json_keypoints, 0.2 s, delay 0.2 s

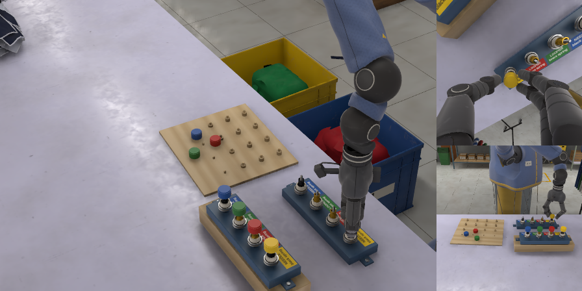R 701 -369 994, 0 1 -100, -98 -21 0, 31, tips 0 -28 176, 15 26 179, -15 26 178. Base. Camera 1848 -162 2124, -71 -32 -62, -38 92 -4
{"arm": {"points": [701.5, -370.7, 1114.4, 726.3, -364.0, 994.4, 676.0, -374.8, 994.4], "thumb": [0.0, -27.7, 176.5], "index": [15.2, 26.5, 178.6], "middle": [-15.2, 26.0, 177.7]}, "base": [0.0, 0.0, 0.000]}

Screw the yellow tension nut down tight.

{"arm": {"points": [700.5, -368.7, 1115.0, 712.6, -345.9, 995.1, 686.9, -390.2, 994.9], "thumb": [0.0, -27.8, 176.2], "index": [15.2, 26.6, 178.6], "middle": [-15.2, 25.6, 177.5]}}
